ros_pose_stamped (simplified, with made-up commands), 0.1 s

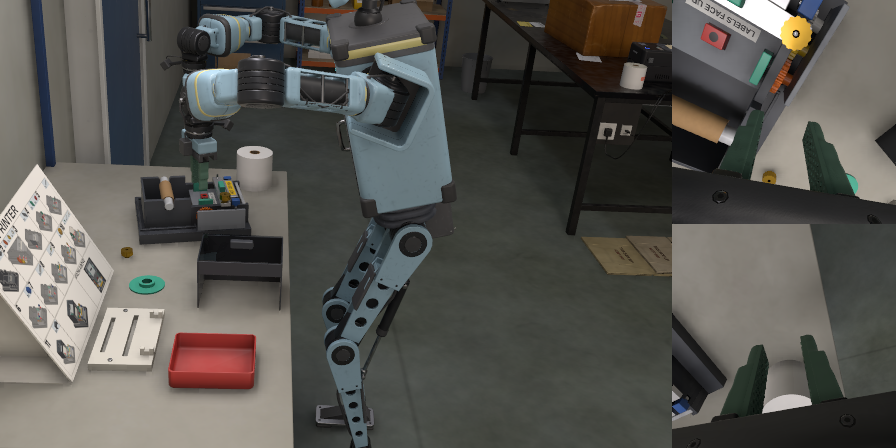R 506 -218 200, 0 0 -100, -5 -100 0, 30. L 453 183 160, -1 0 -100, -47 88 0, 36. Base. Camera 269 2025 959, -8 -90 -44, -100 5 7
right_pose: {position: {x: 0.5061, y: -0.2185, z: 0.2003}, orientation: {x: 1.000, y: -0.026, z: -0.002, w: 0.002}}
right_gripper: {position: 0.0298}
left_pose: {position: {x: 0.4529, y: 0.1828, z: 0.1605}, orientation: {x: 0.243, y: -0.970, z: -0.001, w: 0.003}}
left_gripper: {position: 0.0357}
base: {forward: 0.0000, left: 0.0000, turn_left: 0.000}

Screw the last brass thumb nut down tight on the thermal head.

right_pose: {position: {x: 0.5060, y: -0.2186, z: 0.2005}, orientation: {x: 1.000, y: -0.026, z: -0.002, w: 0.002}}
left_pose: {position: {x: 0.4662, y: 0.1913, z: 0.1611}, orientation: {x: 0.420, y: -0.908, z: -0.002, w: 0.001}}
base: {forward: 0.0001, left: 0.0000, turn_left: 0.000}
